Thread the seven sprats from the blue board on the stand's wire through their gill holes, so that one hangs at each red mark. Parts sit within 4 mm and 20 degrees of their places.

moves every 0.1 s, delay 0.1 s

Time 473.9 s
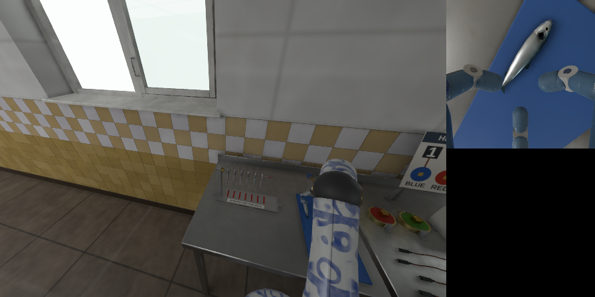C532 R614661372491600503596509474042t500471633i525514632m475514633e570568314

R499505501497506493500
hold
R500500499
hold
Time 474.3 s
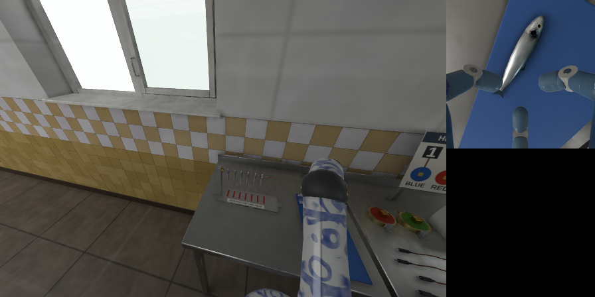C532 R614663372500600500594500467042t500471633i525514632m475514633e564569316

R499502500
R496512498
R494522497500501500500
R496523498
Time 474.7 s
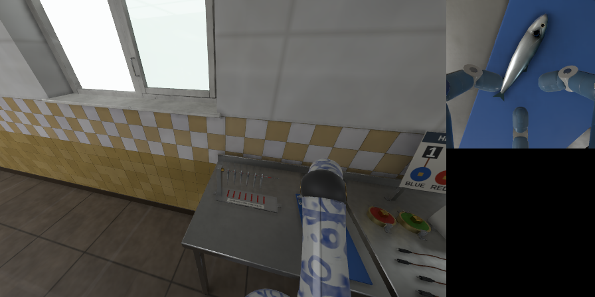C532 R614666371500600500594500467042t500471633i525514632m475514633e564569316

R499518499
R500512500
R499508500
R499505500
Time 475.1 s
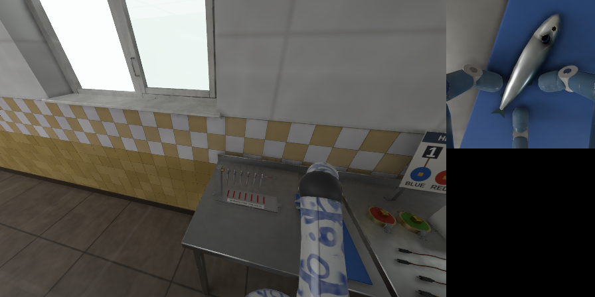C532 R613673371500600500594500466042t500471632i525514632m475514632e564572318

hold
R500503500i500500501
Rt500505501i496498501m504498501
hold
Rt500505500
Rt500504500i496498500m504498500
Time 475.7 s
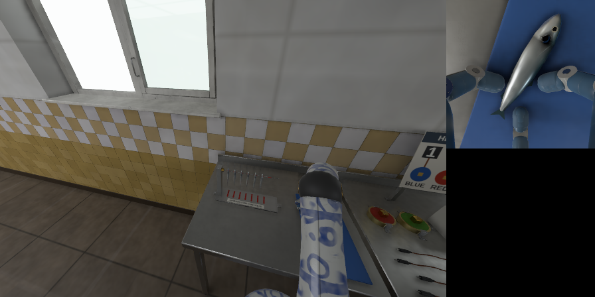C532 R613673371500600500594500466038t500474633i524514632m477514632e564572318

Ri496497500m504498500
Ri496498500m504498500
Rt500503500i496498500m504498500
Ri496498500m504498500
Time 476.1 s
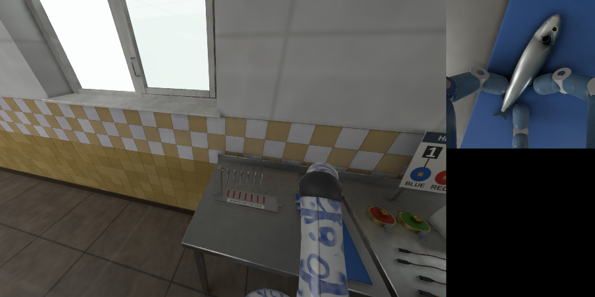C532 R613673371500600500594500466030t500477632i520511632m480512632e564572318

Rt500503500i496498500m504498500
Rt500503500i496498500m503498500
Rt500499500i501500500m503497500
Rt500500499i499499500m500499500
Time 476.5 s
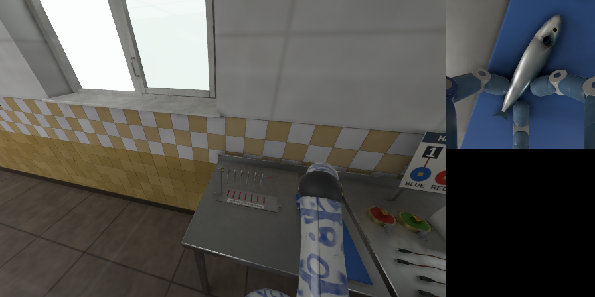C532 R613673371500600500594500466024t500479632i516510632m484510632e564572318

Rt500502499i497498498m503498498
Rt500505498i494497497m505497497
R500500500i494496497m506497497
R500496499t500506498
R501490499i497496498
